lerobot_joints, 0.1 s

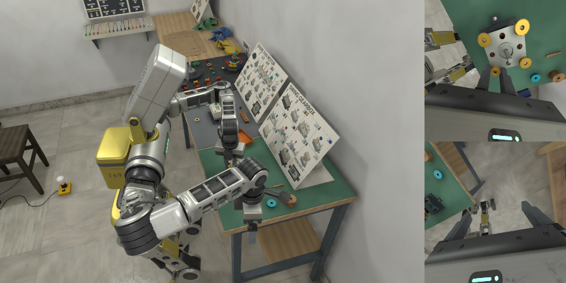R joints -19 128 34 105 -54 89 -147, 380 -309 292, 0 0 -100, 0 -100 0, 110. L joints 87 29 -82 119 -90 97 163, 341 65 130, 0 1 -100, 96 -29 0, 21. Torso joints 387. Base. Camera 309 -805 1055, -3 74 -67, 100 0 -5
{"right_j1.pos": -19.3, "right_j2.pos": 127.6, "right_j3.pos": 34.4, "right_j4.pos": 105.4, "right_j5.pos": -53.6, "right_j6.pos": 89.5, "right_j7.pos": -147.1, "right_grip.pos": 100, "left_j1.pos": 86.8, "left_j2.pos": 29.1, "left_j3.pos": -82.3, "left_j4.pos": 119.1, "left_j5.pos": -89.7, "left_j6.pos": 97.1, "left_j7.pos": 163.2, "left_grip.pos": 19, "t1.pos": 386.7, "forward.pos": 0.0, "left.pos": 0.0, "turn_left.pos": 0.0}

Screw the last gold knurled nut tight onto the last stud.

{"right_j1.pos": -19.3, "right_j2.pos": 127.6, "right_j3.pos": 34.4, "right_j4.pos": 105.4, "right_j5.pos": -53.6, "right_j6.pos": 89.5, "right_j7.pos": -147.1, "right_grip.pos": 100, "left_j1.pos": 86.8, "left_j2.pos": 29.1, "left_j3.pos": -82.3, "left_j4.pos": 119.1, "left_j5.pos": -89.8, "left_j6.pos": 97.1, "left_j7.pos": 161.7, "left_grip.pos": 0, "t1.pos": 386.7, "forward.pos": 0.0, "left.pos": 0.0, "turn_left.pos": 0.0}
